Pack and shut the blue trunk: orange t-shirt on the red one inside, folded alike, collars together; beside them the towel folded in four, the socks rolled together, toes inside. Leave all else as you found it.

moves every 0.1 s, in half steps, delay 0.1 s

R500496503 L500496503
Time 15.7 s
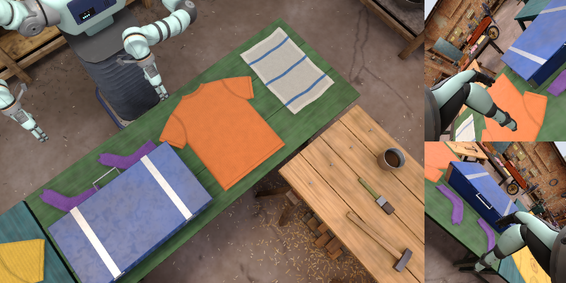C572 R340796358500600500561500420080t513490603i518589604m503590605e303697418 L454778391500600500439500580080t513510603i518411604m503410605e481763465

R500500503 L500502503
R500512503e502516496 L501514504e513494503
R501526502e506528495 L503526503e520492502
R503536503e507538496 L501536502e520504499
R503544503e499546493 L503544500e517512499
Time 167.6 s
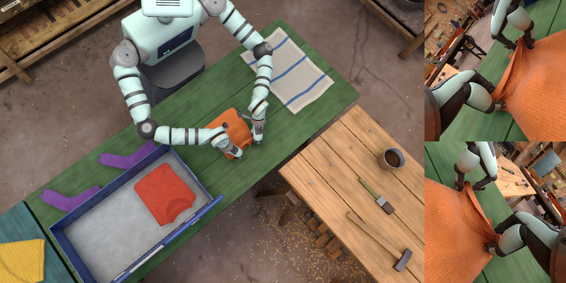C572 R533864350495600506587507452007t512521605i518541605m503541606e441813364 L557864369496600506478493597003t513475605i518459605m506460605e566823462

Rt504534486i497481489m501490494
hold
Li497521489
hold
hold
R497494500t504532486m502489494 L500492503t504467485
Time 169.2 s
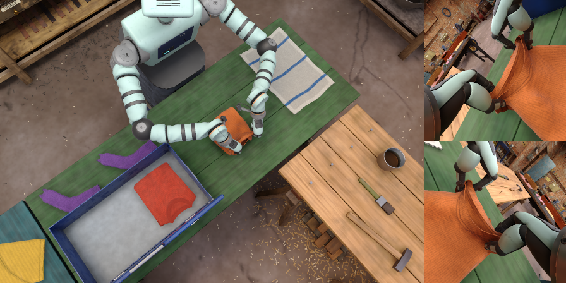C572 R531850352498600503587503451003t513525604i518540605m505541606e437805361 L555850371498600503477497597002t513473605i518458606m503460606e570817464

R489470512i496480489 L492468512499500498500
R488472510499500498500 L493472514497500497500
R489476509 L493478514
R495486507499498498500t504532486m500488494
L498494504
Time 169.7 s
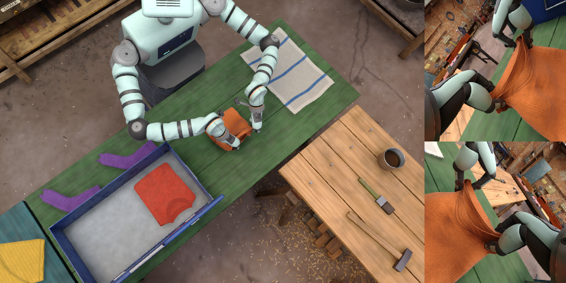C572 R529843355500600501587500451003t513525604i518540605m505541606e434801360 L554843374500600500477500597002t513473605i518457606m503460606e572814466

R498498501500500500500
Rt504533485m501488493
hold
L500498503
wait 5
R491486511 L493488511
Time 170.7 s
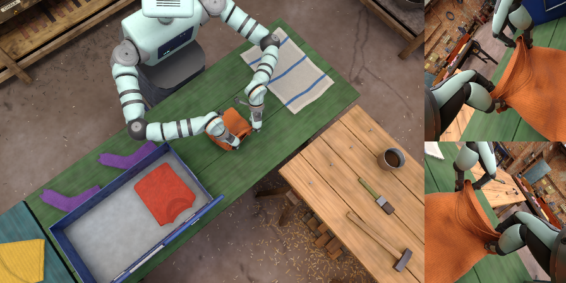C572 R529843355500600500588500452002t513525605i518540605m503540606e434801360 L553843374500600500477500597002t513473605i518457606m503460606e572814466

R484476518 L485476520
R481470524 L482470525
R479466525 L482468525
R479464525 L482464525
R481462524 L481460527
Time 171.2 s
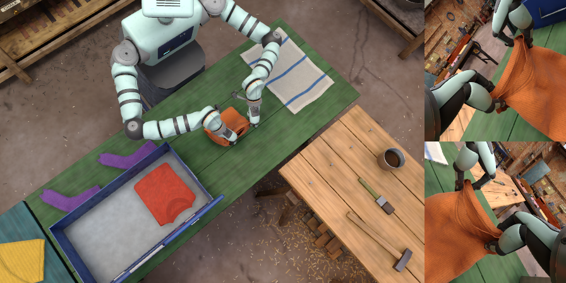C572 R526837359500600500588500452002t513525605i518540605m503540606e431798359 L550837379500600500477500597002t513473605i518457606m503460606e574811468

R479460525 L481458527
R479456525 L479454525
R481452524 L481452524
R481448524 L482448523
R484446521 L484446521500500500500
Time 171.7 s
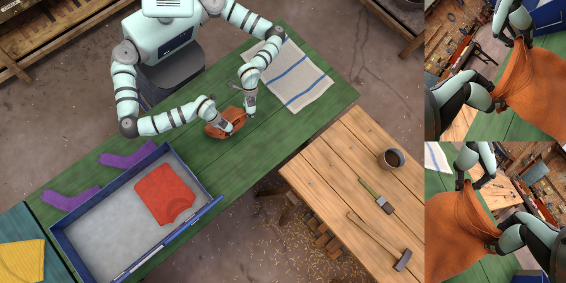C572 R521826366501600500588500452002t513525605i518540605m503540606e428790358 L545826385500600500477500597002t513473605i518457606m503460606e577803469

R486444517500500500500 L485444520499500498500
R486442517497500500500 L487442519
R487440519496500498500 L489438517499500498500
R487438516497500497500 L487436516496500498500
R487436513497500497500 L490436513496500498500
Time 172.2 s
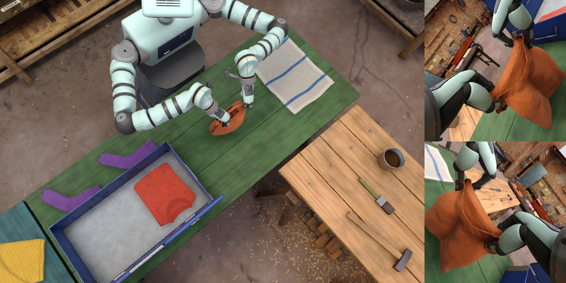C572 R517811371501600498587498451002t513525605i518540605m503540606e426780359 L541811390501600499477501597002t513473605i518457606m503460606e577792470

R492438509496500498500 L493438511497500497500
R495438507496500498500 L495438507497500497500
R497438505497500497500 L497440505496500498500e493472495
R497440503497500497500 L498442504495500497500e493476495
R498444501495500497500 L500444503495500497500e492476494
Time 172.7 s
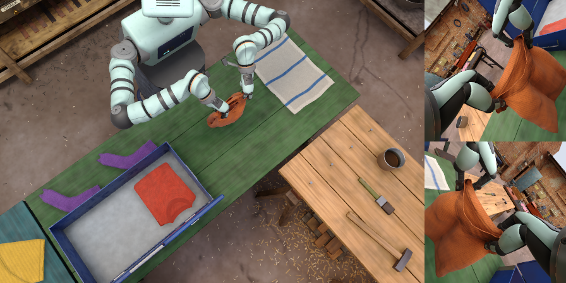C572 R515795373504600495587494452002t513525605i518540605m503540606e425771361 L540795392504600495477505597002t513473605i518457606m503460606e576781470

R498446501495498497500 L500444503497500497500e492476494
R498448501 L500446503497500497500
R497450503497500497500 L497450503495500497500
R497454503496500495500 L497454503495500497500
R497456503495500497500 L498458504
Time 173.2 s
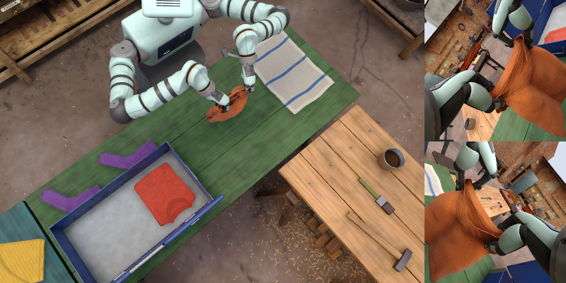C572 R516781373506599492587491452002t513525605i518540605m503540606e426764364 L540780392507599491477510597001t513473605i518457606m503460606e574773469

R497460503 L500460503497500497500
R498466501499500498500 L500464503
R498478501 L500478503
hold
hold
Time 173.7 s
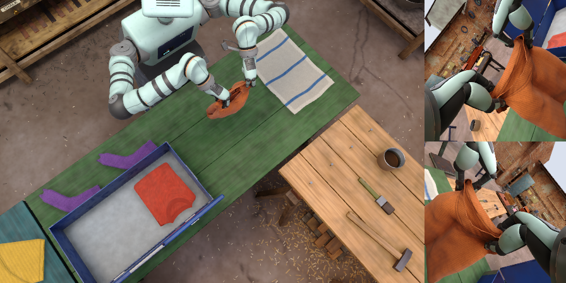C572 R515772373508599490587488453002t513525605i518540605m503540606e427760365 L540771392508599490478512597001t513473605i518457606m503460606e572768469

hold
hold
hold
hold
hold
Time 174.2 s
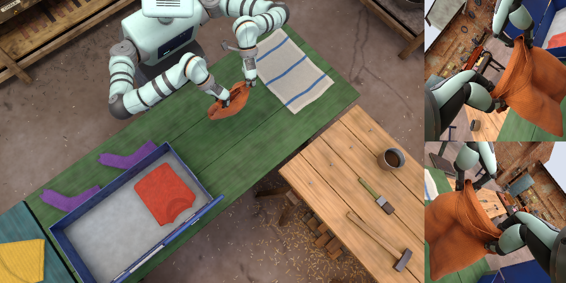C572 R515772373508599490587488452002t513525605i518540605m503540606e427760365 L540771392508599490478512597001t513473605i518457606m503460606e572768469

hold
hold
B500496500
B500488500
R494496500499500498500 B500479501
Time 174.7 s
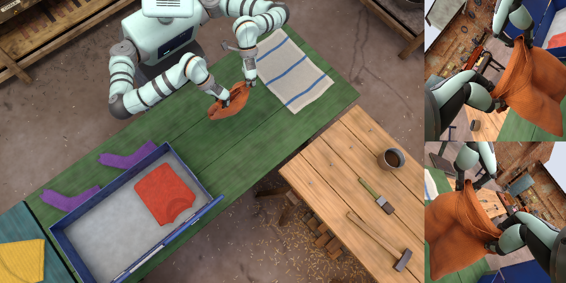C572 R515772372508599489587488452002t513525605i518540605m503540606e426760365 L540772392508599489478512597001t513473605i518457606m503460606e572768468

B500469501
B501460501
B501453501
B501446502
B500441502
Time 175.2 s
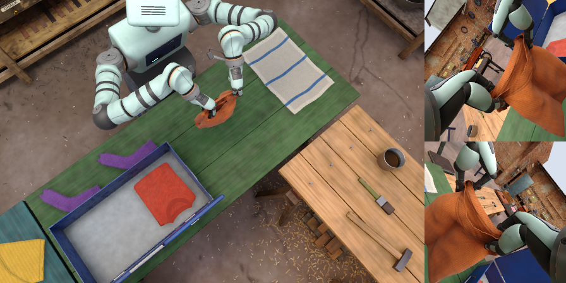C572 R501771361509599489587487453002t513525605i518540605m503540606e412760354 L525772381508599490477512597001t513473605i518457606m503460606e557768457

B500437502
B501434502
B501433502
B501434501
B501436501
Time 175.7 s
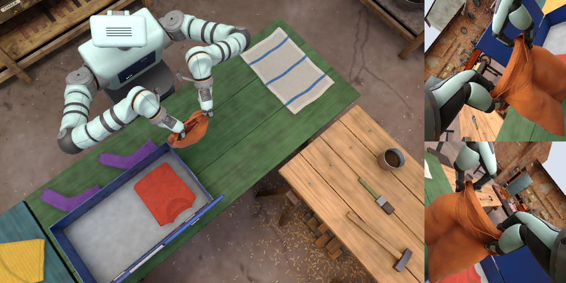C572 R474771340509599489588487453002t513525605i518540605m503540606e385760332 L498771360508599490477512596001t513473605i518457606m503460606e529768437

B501438502
B500443502
B500449502
B501457501
B501464501
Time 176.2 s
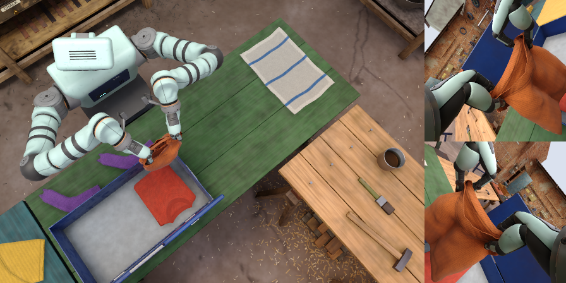C572 R448772320509599489588487454002t513525605i518540605m503540606e360760311 L472771339509599490476512596001t513473605i518457606m503460606e504768417

B500473501
B500483501
L502496509 B500493500
hold
hold
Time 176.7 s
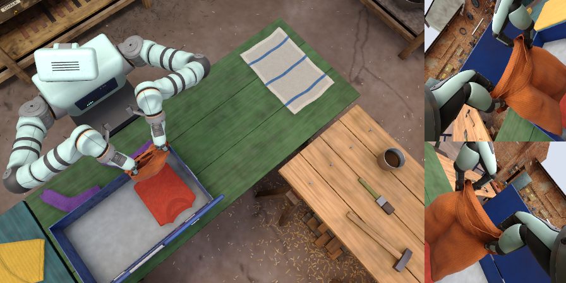C572 R438772312509599489588487454002t513525605i518540605m503540606e351760303 L462771331509599490476512596001t513473605i518457606m503460606e494768410

hold
hold
hold
hold
hold
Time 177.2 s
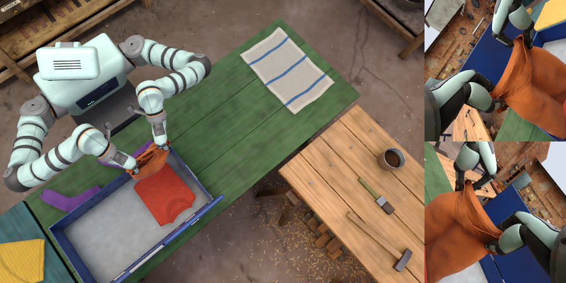C572 R439772312509599489588487454002t513525605i518540605m503540606e350760303 L463772332509599490476512596001t513473605i518457606m503460606e494768409

hold
hold
hold
hold
hold
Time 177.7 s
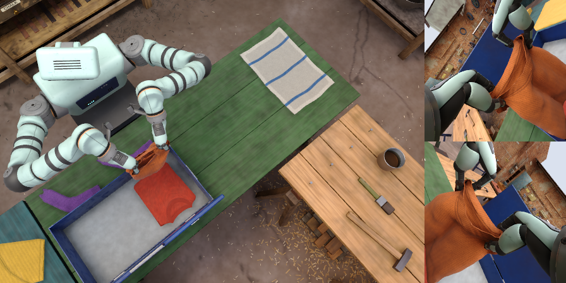C572 R439772312509599489588487454002t513525605i518540605m503540606e351760303 L463772332509599490476512596001t513473605i518457606m503460606e494768410

hold
hold
hold
hold
hold
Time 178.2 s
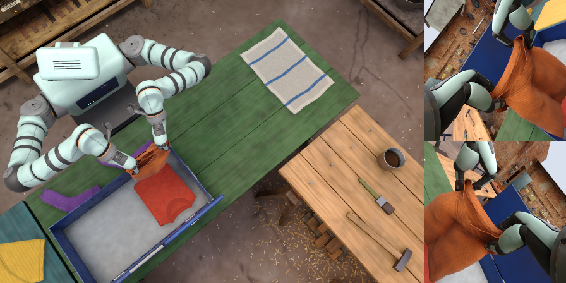C572 R439772312509599489588487454002t513525605i518540605m503540606e351760303 L463772332509599490476512596001t513473605i518457606m503460606e494768410

hold
R495508497 L495508497
R491518489501500502500 L491518489501500502500
R487522485 L487522485
R486524483501500502500 L487524485501500502500
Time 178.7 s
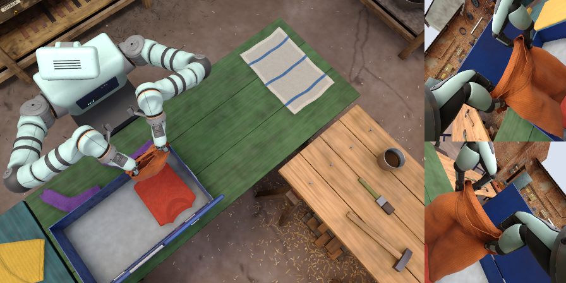C572 R439774311508599489588488454002t513525605i518540605m503540606e349761302 L462774331508599490475512596001t513473605i518457606m503460606e494769408

R484528484 L488528486501500502500
R486530486501500502500 L488530486
R488532486503500503500 L490532488501500502500
R491534486503500503500 L491536489
R494538490503500503500 L495540491501500502500
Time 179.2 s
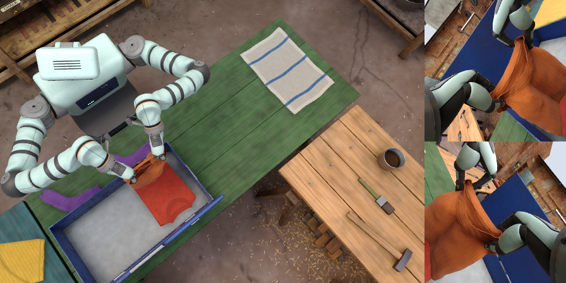C572 R435783306507599491588490454002t513525605i518540605m503540606e345767300 L459783326507599492475510596001t513473605i518457606m503460606e493773405

R496540495 L498540494503502503500
R499542498504500502500 L500542497504502505500
R499542498505500503500 L500544500503500503500
R500546500504500505500 L501546502504500502500e505540496
R500548500503500503500 L501546502505500503500
